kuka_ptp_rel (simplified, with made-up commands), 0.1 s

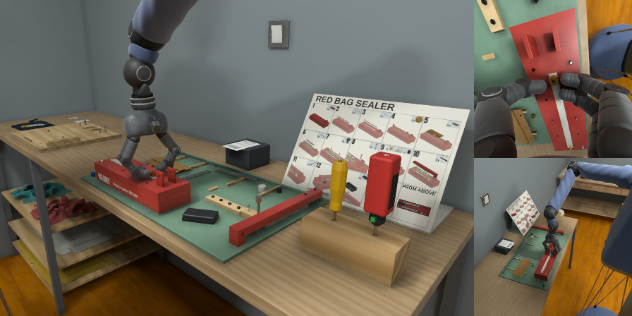R joints 84 24 -119 114 -63 -20 3, 579 -53 81, 5 0 -100, -99 9 -5, 22, tips 0 -23 158, 15 21 160, -15 21 160. Torso joints 900. Camera 260 -917 406, 54 79 -30, 82 -57 0

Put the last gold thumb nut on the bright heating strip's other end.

PTP_REL {A1 0.56, A2 0.17, A3 0.33, A4 0.65, A5 -0.53, A6 0.39, A7 0.52}
GRIP(21.2)
